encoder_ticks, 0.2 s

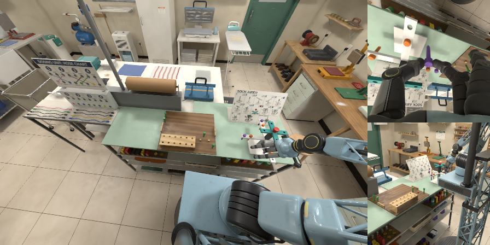R joints 104 37 65 141 -45 19 -115, 414 -258 1127, 32 15 -94, -36 93 2, 15, tips 0 -21 175, 30 100 175, 0 17 177, -30 100 175. Torso joints 706. Base. Camera 12 215 1847, 58 10 -81, 16 -99 0
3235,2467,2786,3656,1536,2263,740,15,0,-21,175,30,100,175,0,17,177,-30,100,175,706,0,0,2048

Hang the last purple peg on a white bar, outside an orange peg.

3302,2496,2790,3623,1561,2306,634,0,0,-11,172,30,99,175,0,3,172,-30,100,175,705,0,0,2048
